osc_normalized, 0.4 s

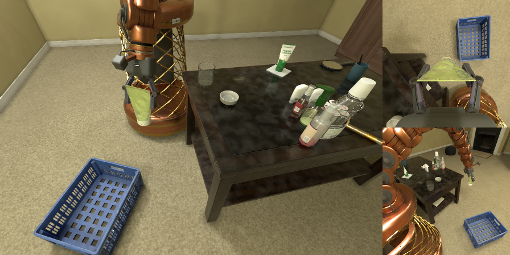R 726 -86 694, 32 -18 -93, -50 -87 -1, 69. Camera 1175 -46 1034, -67 18 -72, 22 97 4

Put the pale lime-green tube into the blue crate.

[-0.073, -0.603, -0.023, 0.005, 0.008, -0.272, -0.25]
